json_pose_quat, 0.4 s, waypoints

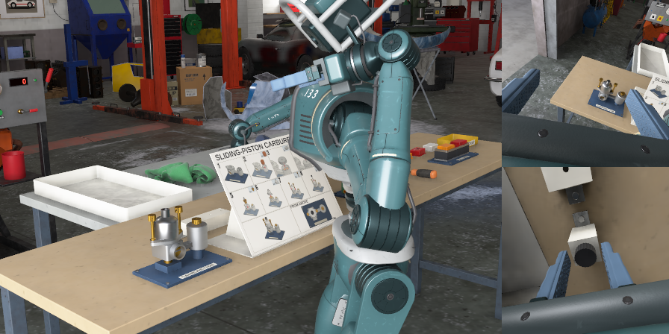R 273 -489 70, -1 0 -100, 71 -71 -1, 41. L 188 294 512, 84 -46 -29, -49 -87 -6, 110. Base. Camera 308 1535 659, -3 -97 -24, -100 4 -2
{"right": {"position": [0.273, -0.489, 0.070], "rotation": [0.002, -0.924, -0.383, 0.003], "gripper": 0.041}, "left": {"position": [0.188, 0.294, 0.512], "rotation": [0.127, 0.772, -0.224, 0.582], "gripper": 0.110}, "base": [0.000, 0.000, 0.000]}

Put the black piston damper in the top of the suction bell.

{"right": {"position": [0.272, -0.488, 0.070], "rotation": [0.002, -0.924, -0.383, 0.004], "gripper": 0.020}}
